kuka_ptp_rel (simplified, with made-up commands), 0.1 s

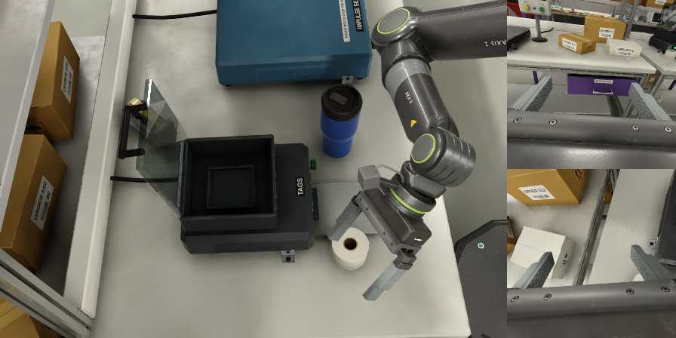R joints -6 56 132 24 -80 -104, 453 -437 203, 65 -25 -71, -59 -76 -28, 110. L joints 23 37 52 -60 81 -96, 591 343 141, 42 -90 -12, -90 -43 4, 110. Torso joints 831. Camera 753 -374 1004, -40 -30 -87, -50 86 -7

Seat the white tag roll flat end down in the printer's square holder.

R: PTP_REL {A1 -2.02, A2 -3.99, A3 -0.42, A4 -4.50, A5 -0.51, A6 -2.45}
